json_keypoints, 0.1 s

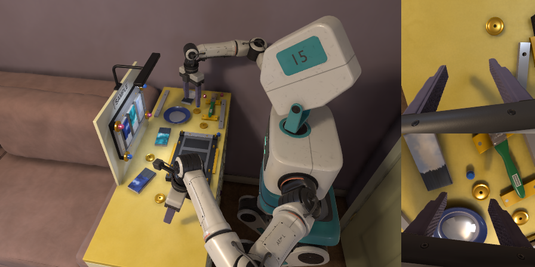R 506 -373 68, 0 1 -100, -81 59 0, 75. L 432 254 83, 26 -2 -97, -8 -100 0, 75. Base. Camera 241 694 884, 15 -71 -69, -98 -20 0
{"right": {"points": [506.5, -373.5, 188.1, 545.0, -400.6, 68.0, 468.0, -344.9, 68.3]}, "left": {"points": [400.8, 256.2, 198.6, 428.2, 206.3, 82.8, 435.3, 301.1, 82.7]}, "base": [0.0, 0.0, 0.000]}

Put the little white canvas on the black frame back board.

{"right": {"points": [523.7, -419.1, 187.4, 568.2, -438.3, 67.8, 481.0, -400.6, 67.0]}, "left": {"points": [400.8, 256.2, 198.4, 428.2, 206.4, 82.6, 435.3, 301.1, 82.5]}}
